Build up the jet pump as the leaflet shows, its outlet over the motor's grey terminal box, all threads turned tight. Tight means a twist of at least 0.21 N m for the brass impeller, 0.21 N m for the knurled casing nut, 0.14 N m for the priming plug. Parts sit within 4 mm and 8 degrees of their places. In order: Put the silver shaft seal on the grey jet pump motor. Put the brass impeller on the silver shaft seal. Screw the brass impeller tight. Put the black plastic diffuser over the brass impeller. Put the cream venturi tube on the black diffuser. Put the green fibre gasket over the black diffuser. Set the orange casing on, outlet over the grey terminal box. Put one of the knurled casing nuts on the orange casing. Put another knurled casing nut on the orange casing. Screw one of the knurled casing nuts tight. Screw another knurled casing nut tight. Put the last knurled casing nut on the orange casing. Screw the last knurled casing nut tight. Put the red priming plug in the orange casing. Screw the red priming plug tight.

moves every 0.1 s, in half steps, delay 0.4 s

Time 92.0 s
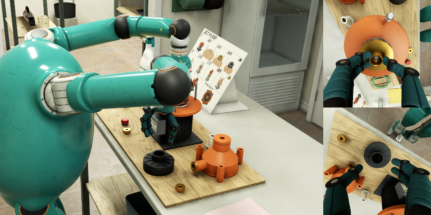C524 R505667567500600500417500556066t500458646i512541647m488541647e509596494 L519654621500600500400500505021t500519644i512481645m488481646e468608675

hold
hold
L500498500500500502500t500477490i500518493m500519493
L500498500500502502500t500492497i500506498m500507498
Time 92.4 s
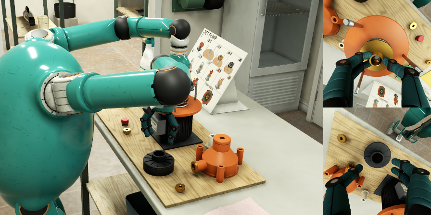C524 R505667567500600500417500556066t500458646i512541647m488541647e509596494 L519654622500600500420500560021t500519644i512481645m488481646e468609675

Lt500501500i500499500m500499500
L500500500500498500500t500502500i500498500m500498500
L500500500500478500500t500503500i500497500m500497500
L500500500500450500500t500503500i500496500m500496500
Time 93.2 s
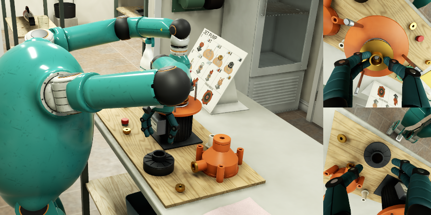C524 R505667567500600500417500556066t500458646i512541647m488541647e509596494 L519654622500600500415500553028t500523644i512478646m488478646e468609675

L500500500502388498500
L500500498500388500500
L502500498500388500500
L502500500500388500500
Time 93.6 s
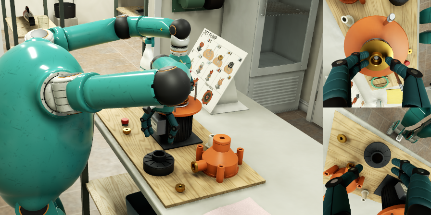C524 R505667567500600500417500556066t500458646i512541647m488541647e509596494 L519654621500600500402500482038t500527645i512473646m488473646e468608675

L502500500500388500500
L500500500500388500500
L500500500500388498500
L502500502500388498500
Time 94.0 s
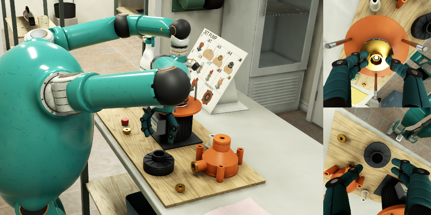C524 R505667567500600500417500556066t500458646i512541647m488541647e509596494 L519654621500600500447500415039t500528646i512473647m488472646e468606674

L502500502500388500500
L502500500500388500500
L500500500500386500500
L500498502500388500500i500499500
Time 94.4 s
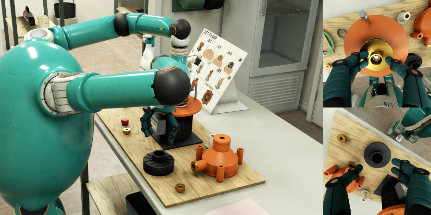C524 R505667567500600500417500556066t500458646i512541647m488541647e509596494 L520654621500600500527500404039t500528646i512473647m488472646e468605674

L500498502500388500500
L500500502500388500500
L500502502500388500500
L500500500500388498500
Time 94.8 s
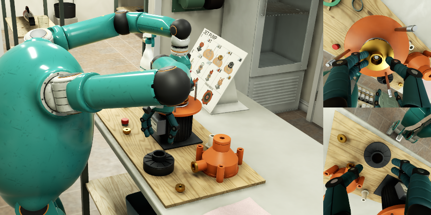C524 R505667567500600500417500556066t500458646i512541647m488541647e509596494 L520654621500600500590500456039t500528646i512473647m488472646e468603674

L500498500500388498500
L498500502500388500500e496480499
L498500500500388500500
L498500500500388500500
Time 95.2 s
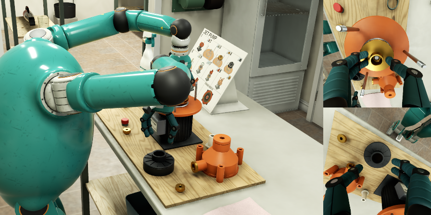C524 R505667567500600500417500556066t500458646i512541647m488541647e509596494 L520654622500600500593500536039t500528646i512472647m488472646e467601674

L498500500500388500500
L500498500500392500500
L500500500500410500500
L500500500498436500500
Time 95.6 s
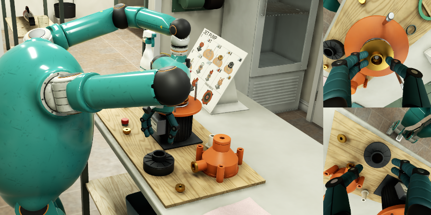C524 R505667567500600500417500556066t500458646i512541647m488541647e509596494 L520653622500600500536500593039t500528646i512472647m488472646e466598674

L500500500498466500500
L500500500500488500500
hold
hold
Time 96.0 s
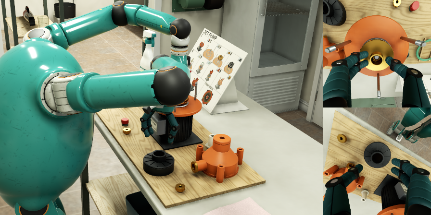C524 R505667567500600500417500556066t500458646i512541647m488541647e509596494 L520654622500600500465500594039t500528646i512472647m488472646e466595674

L500500500500500500500t500496500i500504500m500503500
L500500500500498500500t500489500i500512500m500511500
hold
L500500500500502500500t500492498i500506498m500506499
L500500500500524500500t500482492i500512495m500511496
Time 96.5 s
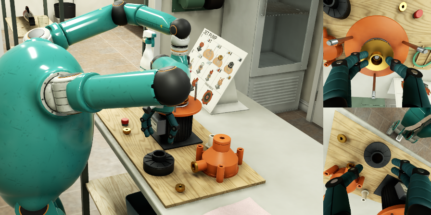C524 R505667567500600500417500556066t500458646i512541647m488541647e509596494 L520654622500600500456500590039t500528646i512472647m488472646e465594674

L500500500500550500500t500471484i500521490m500520491
L500500500500578500500t500470483i500524489m500522490
L502498498500598500500t500469483i500525489m500524490
L502498498500608500500
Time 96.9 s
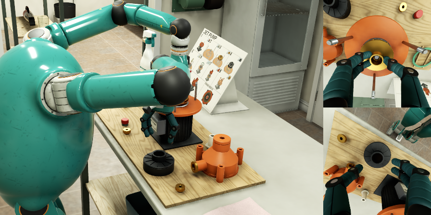C524 R505667567500600500417500556066t500458646i512541647m488541647e509596494 L519653622500600500456500590025t500521646i512480647m488480647e465594674

L502498498500610500500i500525490
L500498498500610500500t500470484
L500498498500610500500
L499498496500610500500
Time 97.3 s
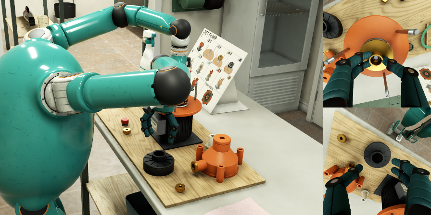C524 R505667567500600500417500556066t500458646i512541647m488541647e509596494 L520654622500600500507500600021t500519644i512481646m488481646e466597674

L499498496500610500500
L500498498500610500500
L498498498500610500500
L498498498500610500500
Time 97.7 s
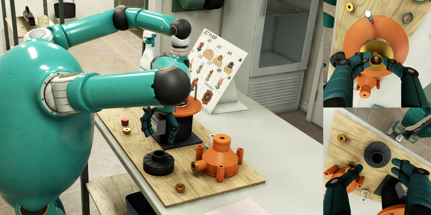C524 R505667567500600500417500556066t500458646i512541647m488541647e509596494 L520654622500600500578500563021t500519644i512481646m488481646e467600675

L498498498500610500500
L498498498500610500500
L498500498500610500500
L498500500500610500500
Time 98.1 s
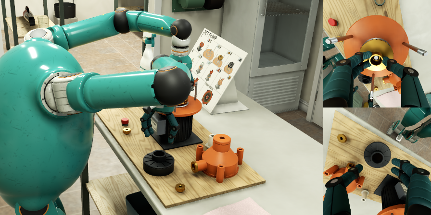C524 R505667567500600500417500556066t500458646i512541647m488541647e509596494 L520654621500600500599500487021t500519644i512481646m488481646e467602674

L496498501500610500500
L496498501500610500500
L498500500500608500500
L498500500500600500500
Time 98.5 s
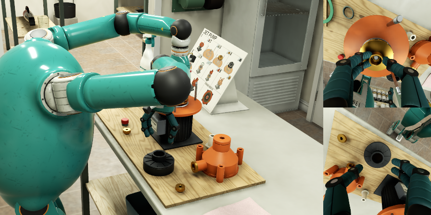C524 R505667567500600500417500556066t500458646i512541647m488541647e509596494 L520654621500600500558500419021t500519644i512481646m488481646e468604674

L500498500500588500500
L502498500500576500500
L502498500500566500500
L502500498500556500500
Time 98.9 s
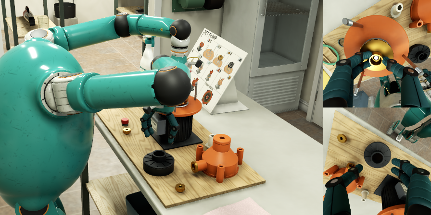C524 R505667567500600500417500556066t500458646i512541647m488541647e509596494 L520654621500600500482500402021t500519644i512481646m488481646e468606674

L504500497500546500500
L504500497498536500500
L505500493498526500500i500527488
hold
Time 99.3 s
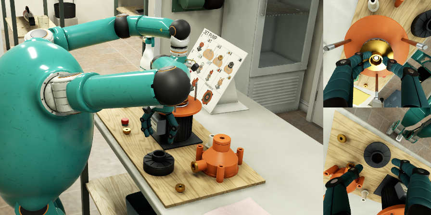C524 R505667567500600500417500556066t500458646i512541647m488541647e509596494 L519654621500600500431500427021t500519644i512480646m488481646e468607674

Li500528488m500520491
hold
hold
L505500491498520500500
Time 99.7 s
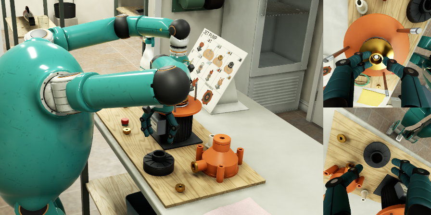C524 R505667567500600500417500556066t500458646i512541647m488541647e509596494 L519654622500600500415500447021t500519644i512479646m488484645e468608675

L505500491498538500500
L504500489500546498500
L504500487500544498500
L504500485498536500500i500530487m500516492
L504500483498526500500m500513494
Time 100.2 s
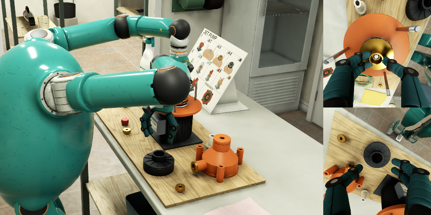C524 R505667567500600500417500556066t500458646i512541647m488541647e509596494 L519654622499600500412500452020t500519644i512479646m488484645e468608675

L503500481498516500500
Lt500470484i500527489m500515492
hold
hold
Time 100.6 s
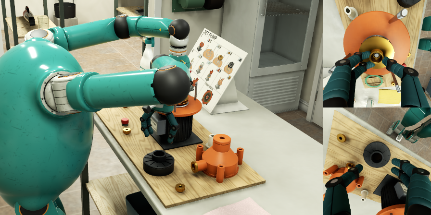C524 R505667567500600500417500556066t500458646i512541647m488541647e509596494 L519654623500600501402501479018t500518644i512478646m488489644e468608675

R501514496t500502500i500498500m500498500
R503528495t500511498i500491499m500491499
R503544495t500503500i500498500m500498500
R502556498t500514498i500489499m500489499
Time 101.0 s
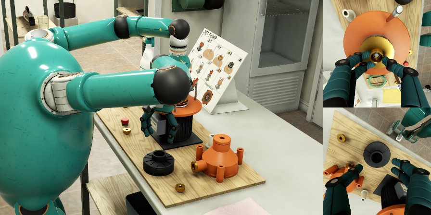C524 R505667567500600500417500556066t500458646i512541647m488541647e509596494 L519654623500600501401501484018t500518644i512478646m488489644e468608675

R501558496t500497501i500501501m500501501
R501552496m500502500e509518509
R501542496
R502530498t500497500i500502500
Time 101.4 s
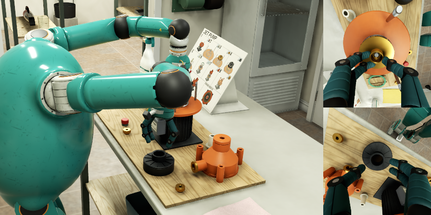C524 R505674567500600500417500556055t500464645i512536646m488536646e510598494 L519654623500600501401501484018t500518644i512478646m488489644e468608675

R502516498
hold
hold
hold
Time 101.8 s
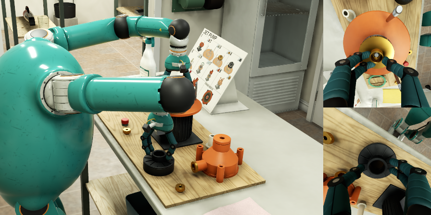C524 R505684567500600499417500556057t500462646i512536647m488537647e512603496 L519654623500600501401501484018t500518644i512478646m488489644e468608675

hold
R503502493
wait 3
R501500496t500508500i500491500m500492500 Lt500484494i500514496m500507497
Rt500512500i500488500m500488500 L503500479498504500500t500499500i500501500m500500501
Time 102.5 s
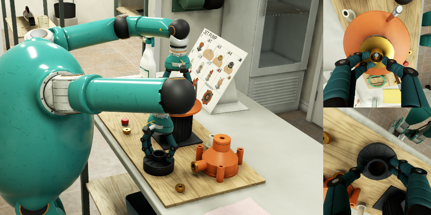C524 R505686567500600500417500556058t500462646i512537647m488537646e513604497 L519654623500600501401501484018t500518644i512478646m488489644e468608675

Rt500512500i500489500m500488500 L503500479498506500500t500501500i500499500m500498500
R501500496500498500500t500503499i500497499m500498499 L503500481t500502500i500498500m500498499
Rt500506498i500495498m500495499 L502500486498504500500t500503500i500496500m500498499
Rt500512496i500490497m500490498 L500496488t500507500i500492500m500490500
R500500500500498500500t500516495i500488497m500488497 L498478490t500518500i500484500m500478500
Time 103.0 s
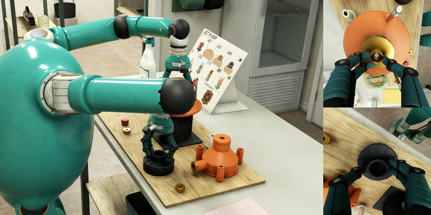C524 R505686567500600500417500556047t500468646i512531647m488532647e513604496 L519654623500600501401501485019t500519645i512478647m488488645e468608675

R500496500t500517495i500487497m500487497 L495462497500498500500t500525500i500478500m500467499
R500480500 L480468517500482500500t500527500i500474500m500467500e485472519
R500462500 L461486538500464500500t500524500i500473500m500472500e469468549
R500444502 L439510562500448500500t500526500i500473499m500480501e453482578
